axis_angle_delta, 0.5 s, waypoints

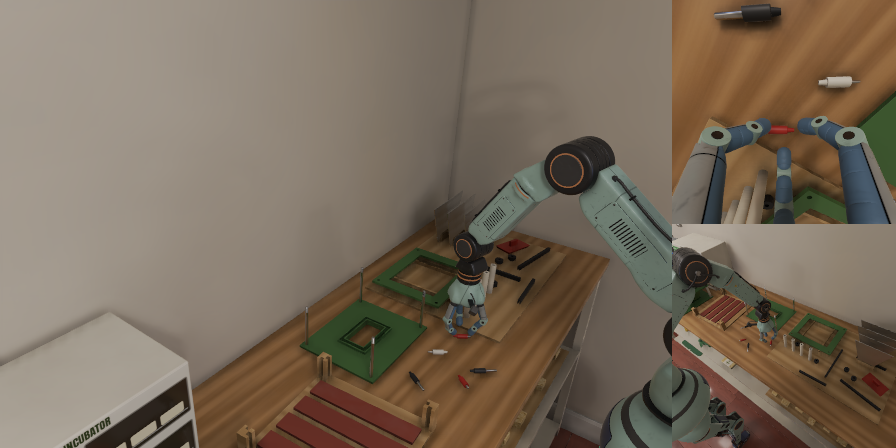R 488 -126 867, 0 0 -100, 100 9 0, 36, tips 0 -26 147, 23 13 146, -23 13 147. Base. Camera 68 1031 1739, 53 -73 -44, -80 -60 2

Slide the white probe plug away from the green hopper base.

position: 2.1 8.8 0.8; rotation: 0.01 -0.10 0.99 2.5; thumb: 0.0 0.0 0.0; index: 0.1 0.0 0.0; middle: -0.1 0.0 -0.1
base: 0.0 0.0 0.0
